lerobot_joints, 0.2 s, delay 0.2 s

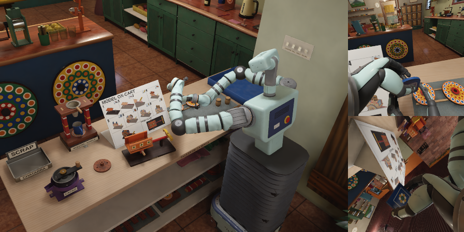R joints 109 8 -110 74 -16 -61 85, 593 231 980, 97 23 0, -23 94 24, 57, tips 13 3 105, 18 72 105, 4 73 105. L joints 55 65 -24 105 88 -76 90, 602 228 1008, 12 -58 -81, -97 -23 2, 21, tips 13 -22 104, 18 -56 105, 3 -56 105. Torso joints 194. Base. Camera -690 1351 2088, 60 -53 -60, -63 -77 4
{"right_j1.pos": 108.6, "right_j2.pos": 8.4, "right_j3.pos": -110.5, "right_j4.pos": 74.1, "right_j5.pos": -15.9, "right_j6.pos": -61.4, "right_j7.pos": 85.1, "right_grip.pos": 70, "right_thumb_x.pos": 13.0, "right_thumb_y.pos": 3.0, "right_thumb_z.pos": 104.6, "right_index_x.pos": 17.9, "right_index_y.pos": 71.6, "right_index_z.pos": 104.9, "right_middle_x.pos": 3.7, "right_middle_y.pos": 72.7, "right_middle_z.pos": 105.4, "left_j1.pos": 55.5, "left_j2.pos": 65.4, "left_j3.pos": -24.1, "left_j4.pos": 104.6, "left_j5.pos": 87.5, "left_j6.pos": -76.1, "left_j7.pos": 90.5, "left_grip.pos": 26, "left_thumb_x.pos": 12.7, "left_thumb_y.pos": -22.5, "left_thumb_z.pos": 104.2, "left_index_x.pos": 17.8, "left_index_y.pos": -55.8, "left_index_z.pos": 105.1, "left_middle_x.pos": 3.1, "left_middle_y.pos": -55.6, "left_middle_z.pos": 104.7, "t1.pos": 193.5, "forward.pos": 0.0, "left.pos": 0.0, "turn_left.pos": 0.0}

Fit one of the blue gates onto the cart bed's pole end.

{"right_j1.pos": 108.6, "right_j2.pos": 8.4, "right_j3.pos": -110.5, "right_j4.pos": 74.1, "right_j5.pos": -15.9, "right_j6.pos": -61.4, "right_j7.pos": 85.1, "right_grip.pos": 52, "right_thumb_x.pos": 12.7, "right_thumb_y.pos": 8.9, "right_thumb_z.pos": 104.4, "right_index_x.pos": 17.7, "right_index_y.pos": 67.9, "right_index_z.pos": 104.9, "right_middle_x.pos": 3.8, "right_middle_y.pos": 71.5, "right_middle_z.pos": 105.3, "left_j1.pos": 55.5, "left_j2.pos": 65.4, "left_j3.pos": -24.1, "left_j4.pos": 104.7, "left_j5.pos": 87.5, "left_j6.pos": -76.1, "left_j7.pos": 90.5, "left_grip.pos": 11, "left_thumb_x.pos": 12.8, "left_thumb_y.pos": -28.8, "left_thumb_z.pos": 104.2, "left_index_x.pos": 17.8, "left_index_y.pos": -49.0, "left_index_z.pos": 105.1, "left_middle_x.pos": 3.1, "left_middle_y.pos": -48.8, "left_middle_z.pos": 104.7, "t1.pos": 193.5, "forward.pos": 0.1, "left.pos": -0.2, "turn_left.pos": 0.0}
